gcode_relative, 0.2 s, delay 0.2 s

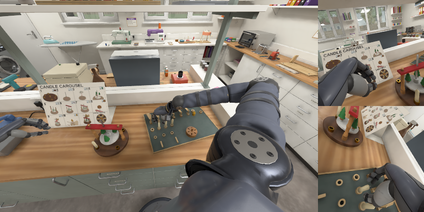R 442 -349 86, 0 0 -100, 93 37 0, 28, tips 15 25 125, 24 68 126, 6 69 125, -10 40 66, -21 39 60. L 685 152 212, -9 -62 -78, -69 60 -40, 5, tips 15 -37 125, 21 -57 126, 4 -57 126, -12 -57 122, -28 -60 109. Base. Head -41 43. Camera 113 -55 638, 55 -48 -68, -66 -75 0

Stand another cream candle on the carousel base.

T1 G91 G1 X0.4 Y0.0 Z-3.4 A0.0 B0.0 C0.0 S11.7
T1 M100 (thumb) 0.1 3.9 0.0
T1 M100 (index) 0.1 -4.6 0.1
T1 M100 (middle) 0.0 -3.1 0.1
T2 G91 G1 X0.0 Y0.0 Z0.0 A0.0 B0.0 C0.0 S5.2
